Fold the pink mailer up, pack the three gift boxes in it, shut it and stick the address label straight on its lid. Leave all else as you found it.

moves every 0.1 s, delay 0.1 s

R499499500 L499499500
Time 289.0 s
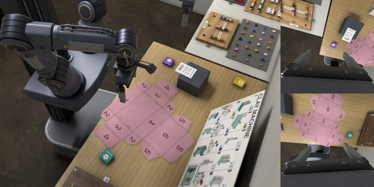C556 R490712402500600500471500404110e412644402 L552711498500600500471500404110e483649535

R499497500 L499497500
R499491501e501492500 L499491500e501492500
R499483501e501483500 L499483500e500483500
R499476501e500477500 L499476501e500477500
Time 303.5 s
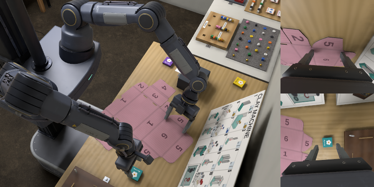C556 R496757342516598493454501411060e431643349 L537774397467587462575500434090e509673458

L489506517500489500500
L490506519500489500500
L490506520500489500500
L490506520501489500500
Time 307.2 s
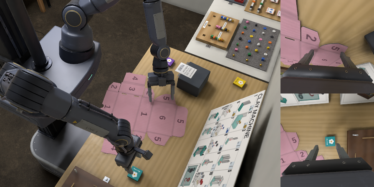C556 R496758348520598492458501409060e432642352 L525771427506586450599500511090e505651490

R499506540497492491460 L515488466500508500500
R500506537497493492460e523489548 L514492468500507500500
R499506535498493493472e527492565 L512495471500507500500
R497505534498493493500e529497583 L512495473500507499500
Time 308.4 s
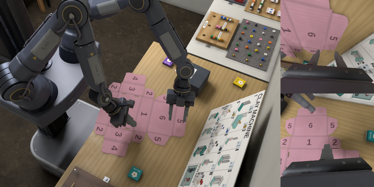C556 R495765394554584493488500401000e447646432 L540763396494587450599501488050e502655460

hold
hold
hold
L500499500
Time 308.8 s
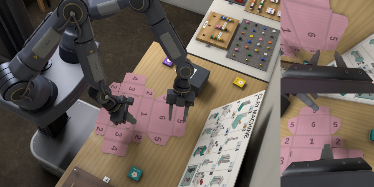C556 R495765395554584493488500401000e447646431 L540763396494587450599501488050e502655460

B496501499
B485502495
B470505491
B457507487
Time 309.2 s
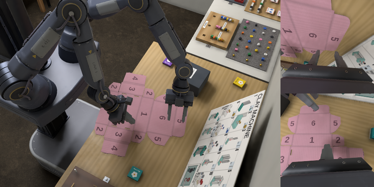C556 R490765397553584493486500401000e442646434 L535763397493587451599501487050e497655462

B447509485
B440510482
B437510481
B440510482
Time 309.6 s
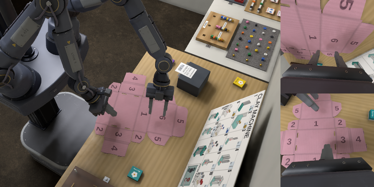C556 R470765406553584490482500402000e428646443 L516762404491587451599500483050e484655469

B446509484
B456507487
B468505490
B482503495
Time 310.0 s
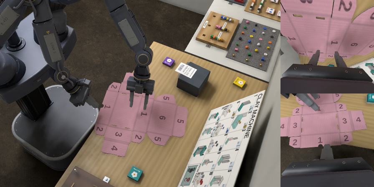C556 R452765415553584488478500402000e409646455 L497762412489587451598500479050e466655478

hold
hold
hold
hold
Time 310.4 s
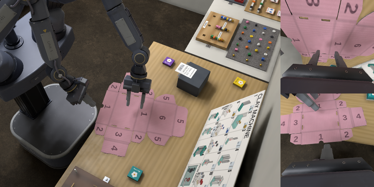C556 R450765416553584488478500403000e406646457 L495763413489587451598501478050e463655481

L497498501
hold
hold
hold
hold
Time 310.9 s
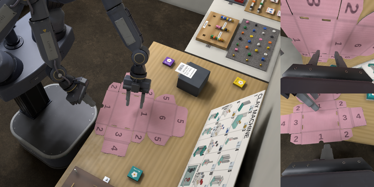C556 R449765416553584488478500403000e406646458 L494763413489587451598500478050e463655481

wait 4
L498510499
R499501500 L498521497
R502511499 L498526497
R505522498 L498522497
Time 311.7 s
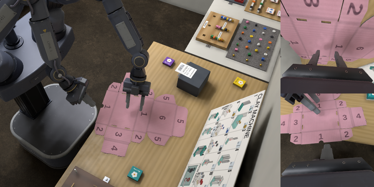C556 R450767416553584488478500403000e407648458 L494770412489587451598501478050e465660479

R506527498500499500500 L499517499
R505524499 L498513500
R502515499 L497510500
R500505500500500499500 L495511501
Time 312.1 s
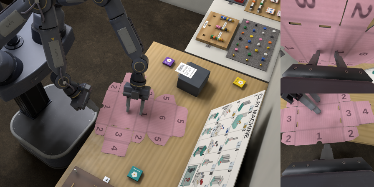C556 R452776416553584488479500402000e413656458 L494774412489586451598500478049e467663479

L495512501
hold
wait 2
R500499499
R501498498
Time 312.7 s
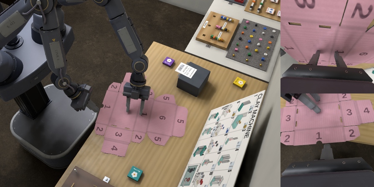C556 R452777416553584488479500402000e414658459 L494774412489586450598500478049e467664479

hold
hold
hold
R500507500e504509503
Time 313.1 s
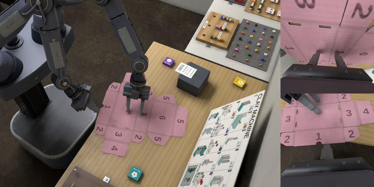C556 R452776415553584488479500402000e414658458 L494774412489586450598500478049e467664479

R501513499e507515504
R504510498e506512500
R507502498e502502496
R506492498e497491494
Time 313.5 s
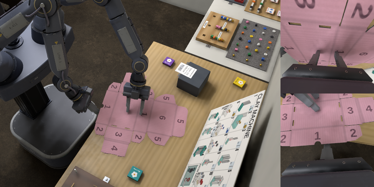C556 R454780415553584488478500402000e416662458 L494774412489586450598500478049e467664479

R505485499e494484494
R507480498e492479492
R510479498e491479490
R513480497e491480488
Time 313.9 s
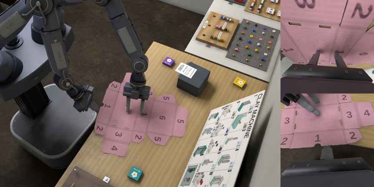C556 R455775414553584488478500402000e413655455 L494774412489586450598500478049e467664479

R516481496e492482486
R518482496e493483484
R519484496e495486483
R520488496e498490482
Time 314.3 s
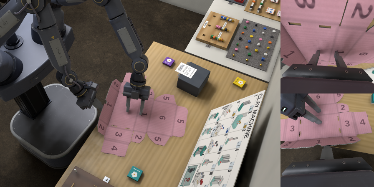C556 R461768413553584488478500402000e410648449 L494774412489586450598500478049e467664479

R522492495e501496482 L495512501501500500500
R523499495e504502484
R523504494e507507486
R521508495e509511488
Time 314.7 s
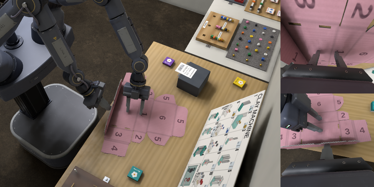C556 R468766412553584488478500402000e411647443 L494774412489586450598500478049e467664479

R517511496e510513492
R512511497e509513496
R509511498e508512498
R508512498e508513499
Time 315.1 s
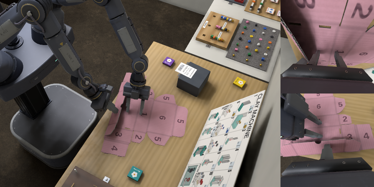C556 R475769410553584488478500402000e415652440 L494774412489586450598499478049e467664479

R508514498e509514500
R507514498e508513499
R505511499e505508497
R498501500e499498498
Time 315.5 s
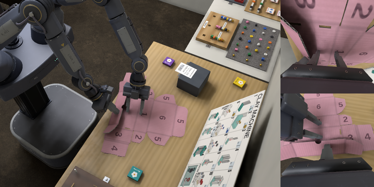C556 R476770410554583488478500402000e415653441 L494774412490586450598499479049e467664479

R490490502e492488502
R480483505e486482508
R473483507501500502500e484479507
R476487507502500507500e483475477
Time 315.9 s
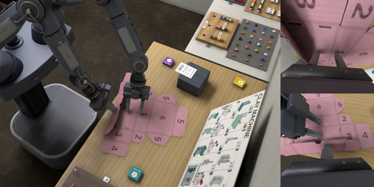C556 R472767411553584488478500402000e412649442 L494774412489586450598500479049e467664479

R481490505503500513500
R486490501504500516500
R489487500504500517500e477494409
R493485500504499517500e482506430 L496505503
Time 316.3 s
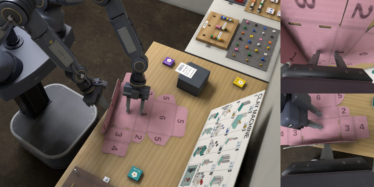C556 R464762413538592492478500402000e403639412 L494774412489586450598500479049e467664479

R498485501505499519500 L497492507501499502500
R505488499505500520500 L499480511500498506500
R510497499505500520500 L503471512497497511500
R510504499504500516500 L505472515496496516490
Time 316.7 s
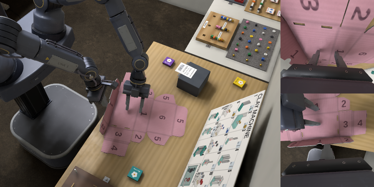C556 R464757412512599497479500402000e403647397 L494769414485585450598505480050e467660483

R505505499502500509500 L506475517496495518500
L505477520496495518500
L505481522495495518500
L506485525495495518500
